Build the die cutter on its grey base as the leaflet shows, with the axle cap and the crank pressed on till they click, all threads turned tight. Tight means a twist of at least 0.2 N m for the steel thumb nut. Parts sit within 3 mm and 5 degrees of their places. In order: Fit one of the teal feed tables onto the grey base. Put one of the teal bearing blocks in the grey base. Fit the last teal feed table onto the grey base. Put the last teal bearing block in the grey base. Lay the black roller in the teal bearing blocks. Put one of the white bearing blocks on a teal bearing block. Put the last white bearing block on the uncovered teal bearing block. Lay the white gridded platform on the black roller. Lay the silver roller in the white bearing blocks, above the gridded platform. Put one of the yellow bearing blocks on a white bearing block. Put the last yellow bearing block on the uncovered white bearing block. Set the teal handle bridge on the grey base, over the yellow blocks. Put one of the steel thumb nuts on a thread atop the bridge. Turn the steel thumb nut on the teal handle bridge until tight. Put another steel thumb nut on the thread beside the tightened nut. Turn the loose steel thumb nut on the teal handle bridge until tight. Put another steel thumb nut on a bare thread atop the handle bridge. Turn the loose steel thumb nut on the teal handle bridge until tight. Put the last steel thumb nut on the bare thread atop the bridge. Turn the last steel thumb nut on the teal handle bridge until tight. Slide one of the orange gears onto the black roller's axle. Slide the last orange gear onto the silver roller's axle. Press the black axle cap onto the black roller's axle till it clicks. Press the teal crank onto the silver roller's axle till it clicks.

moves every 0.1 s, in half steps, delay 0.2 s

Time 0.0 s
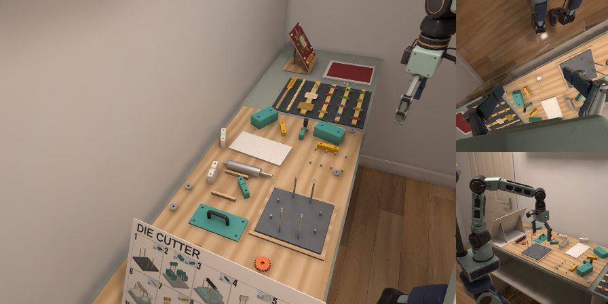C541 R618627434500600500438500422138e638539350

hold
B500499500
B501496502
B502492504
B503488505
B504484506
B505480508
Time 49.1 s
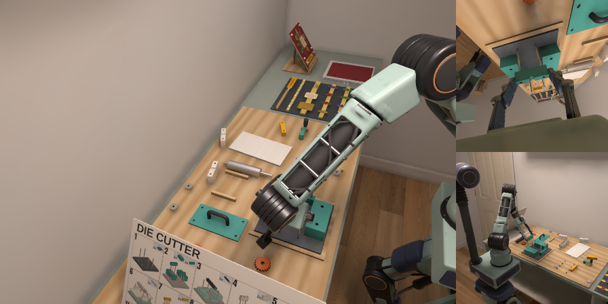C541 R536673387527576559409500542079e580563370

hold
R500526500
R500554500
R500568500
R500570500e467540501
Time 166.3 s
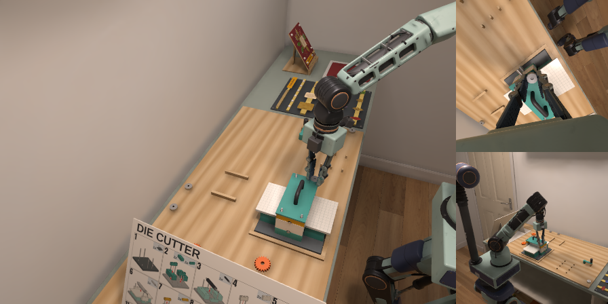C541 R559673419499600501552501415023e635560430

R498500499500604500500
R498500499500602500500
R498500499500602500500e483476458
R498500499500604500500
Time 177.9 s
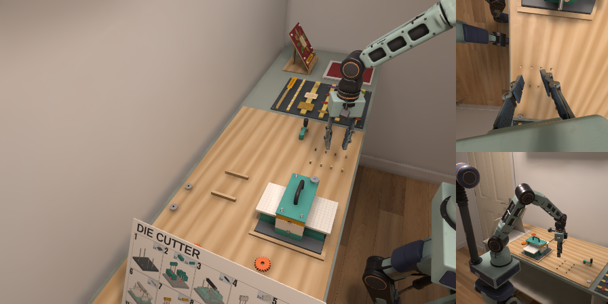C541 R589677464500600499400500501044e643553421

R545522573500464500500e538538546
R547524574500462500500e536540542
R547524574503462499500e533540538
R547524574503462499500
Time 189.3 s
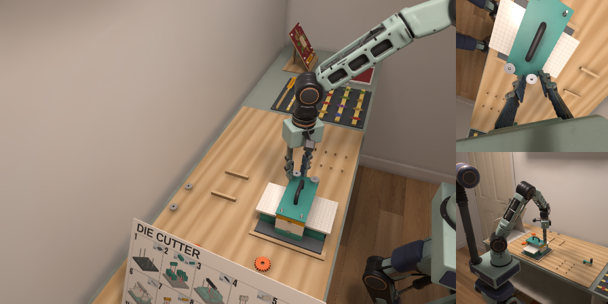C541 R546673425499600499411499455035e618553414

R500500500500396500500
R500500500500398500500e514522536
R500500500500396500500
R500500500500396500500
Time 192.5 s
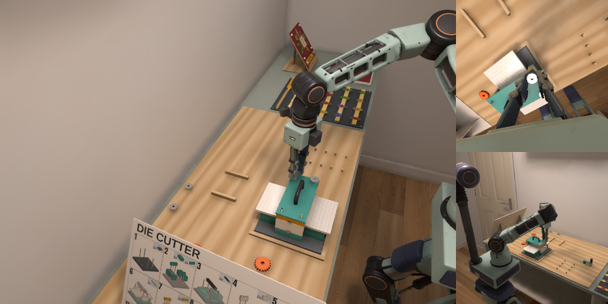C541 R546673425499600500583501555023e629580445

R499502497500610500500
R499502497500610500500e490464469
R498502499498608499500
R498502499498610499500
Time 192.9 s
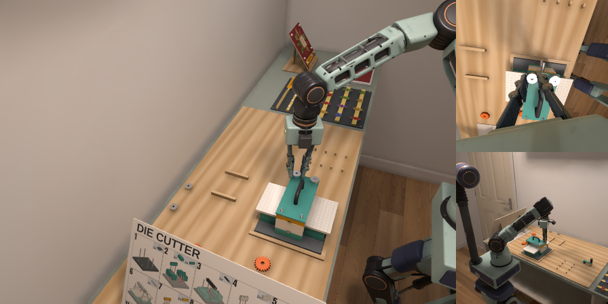C541 R547673425499600500597501476023e628571438

R498502499498610499500e487464462
R498502499500608500500
R497502498498610499500e485470463
R497502498498610499500
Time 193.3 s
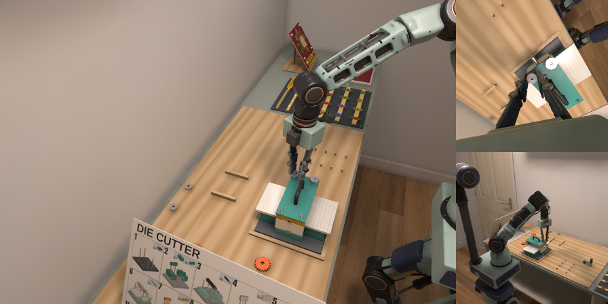C541 R547673425499600500548500412023e625563430

R497502498500610500500e484476465
R497502498500608500500
R497502501498608499500
R497502501498610499500
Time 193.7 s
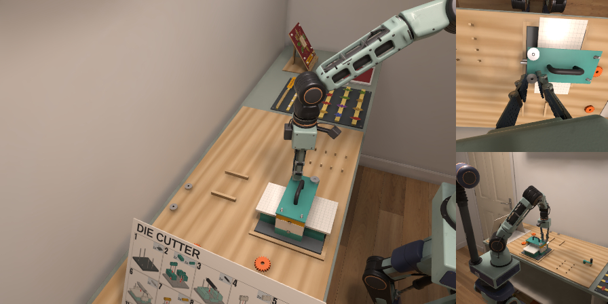C541 R547673425499600500468500405023e622557422

R497502501500610500500e483484467
R497502501500610500500
R497502501500610500500
R497502501500610500500
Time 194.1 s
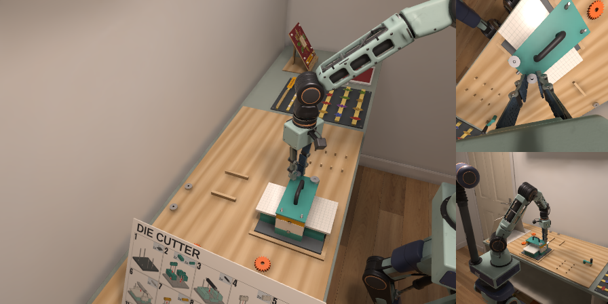C541 R547673425499600500408499460023e618553414

R497502501500610500500e486492473
R499502502499608497500
R499502502498610499500
R500502500500610500500
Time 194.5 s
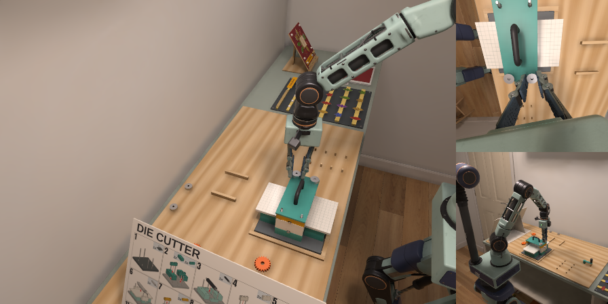C541 R546673425499600500408499540023e615551407

R500502500501610498500e485496477
R500502500499610497500
R500502500498602499500
R500502500500564500500
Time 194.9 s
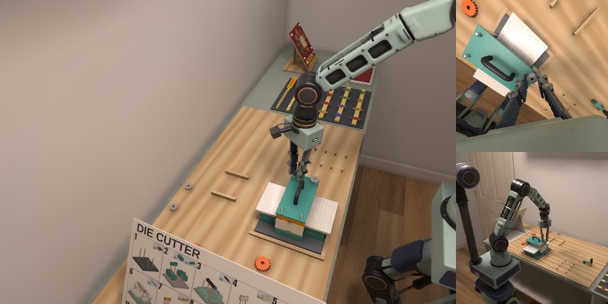C541 R546673425499600500468500595023e612549402

hold
hold
R500502500498500499500
hold
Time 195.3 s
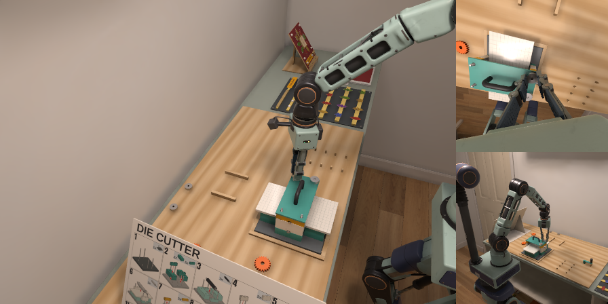C541 R546673425499600500495500600023e611549400

hold
R500502500500500500511
hold
hold
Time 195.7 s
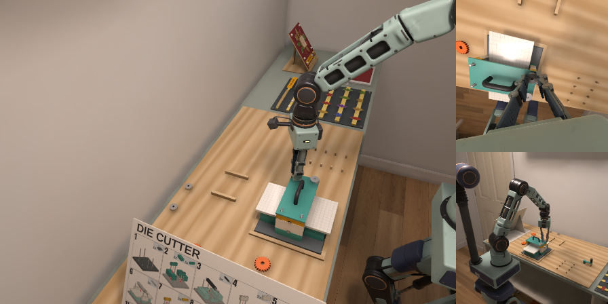C541 R546673425499600500495500600027e611549400

hold
R500500500500492500500
R501500498500456500500
R501500498500418500500e510504522
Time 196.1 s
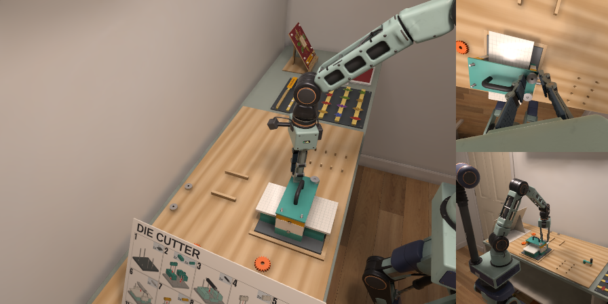C541 R546673425499600500493500600034e611549400

R500500500500400500500
R499500502500398500500
R500500500500396500500
R500500500499396502500e514508527
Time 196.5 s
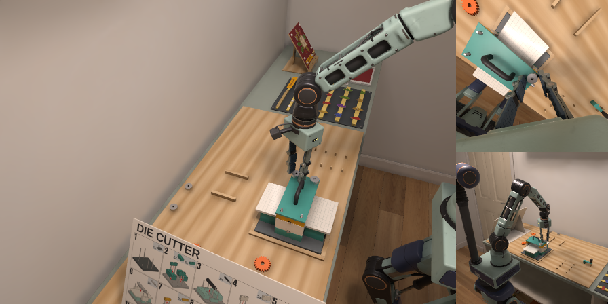C541 R546673425500600500431500573034e613550404

R500500500499396502500
R500500500502396501500e515510530
R500500500502396501500
R500500500500398500500
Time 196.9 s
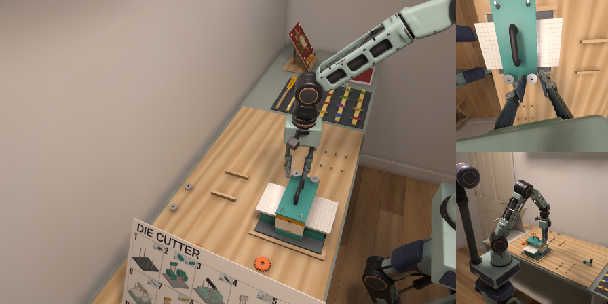C541 R546673425499600500400499502034e617552410

R500500500500396500500
R500500500500396500500e515516537
R502500501500396500500
R499500502500396500500
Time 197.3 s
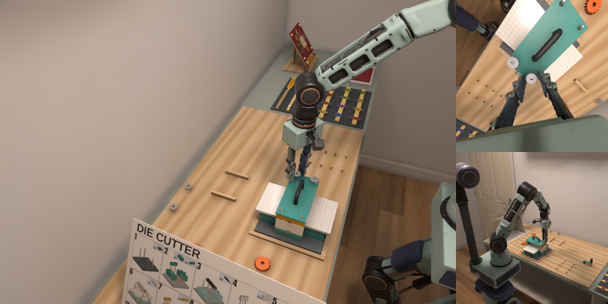C541 R546673425499600500428500431034e620554417

R498500499500396500500e515524537
R500500500500398500500
R502500501500398500500
R500500500500396500500e516528540
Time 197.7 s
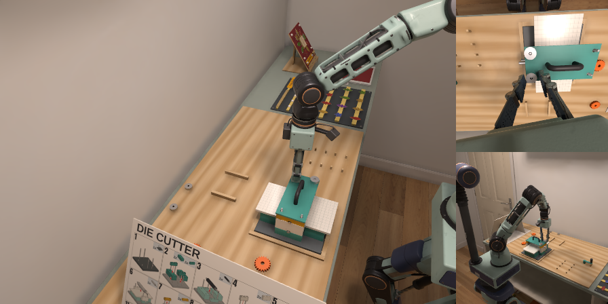C541 R546673425500600500497500400034e623559425

R500500500499396502500
R499500502499396502500
R500500500502396501500e511534537
R500500500502396501500
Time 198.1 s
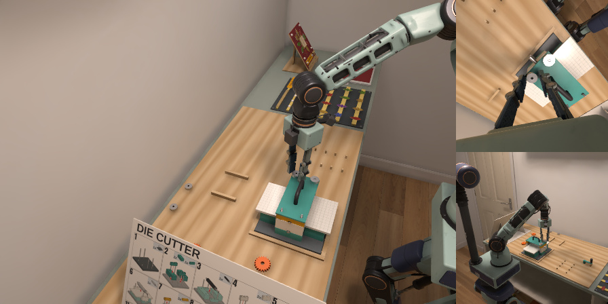C541 R546673425499600499569500428034e626566433

R500500500500396500500
R500500500500396500500e507540532
R498502499502398501500
R500502500502396501500
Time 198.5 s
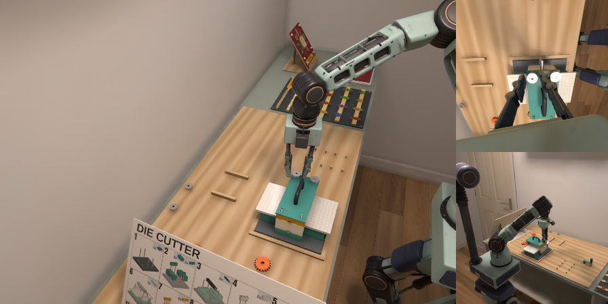C541 R546673425499600500600501498034e628574440

R501500498500396500500e506540529
R500500500500404500500
R499500502500440500500
hold
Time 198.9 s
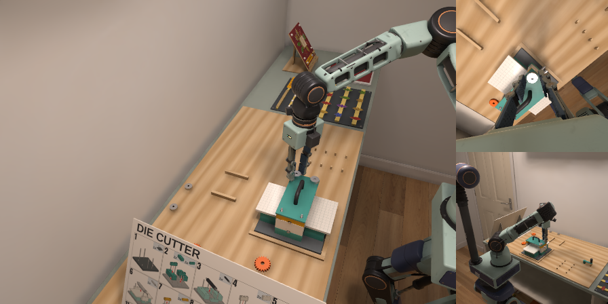C541 R546673425499600500574501568035e629582446

hold
R500500500500500500466
hold
hold
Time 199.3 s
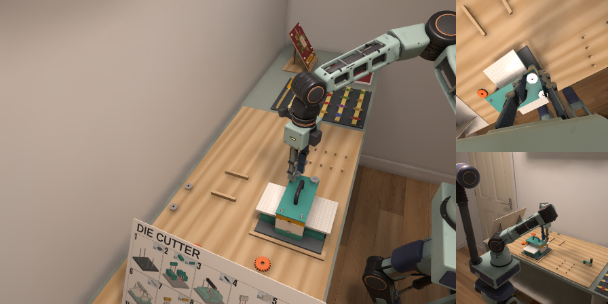C541 R546673425499600500567501574033e629582447

hold
hold
hold
R500500500500508500500
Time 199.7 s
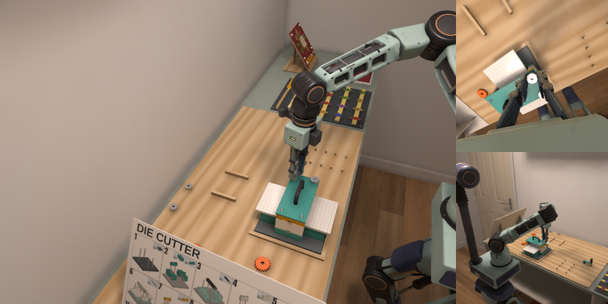C541 R546673425499600500567501574023e629582447

R501500498500544500500e500486493
R501500498500582500500
R501500498500600500500e494464475
R499500497500604500500
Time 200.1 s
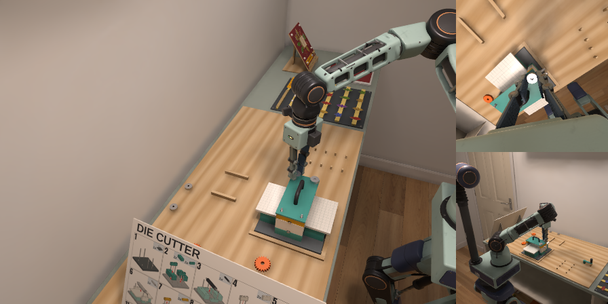C541 R546673425499600500587501549023e629579445

R499500497498604499500
R499500497498604499500e490466469
R499500497498604499500
R498500499498606499500e487466467
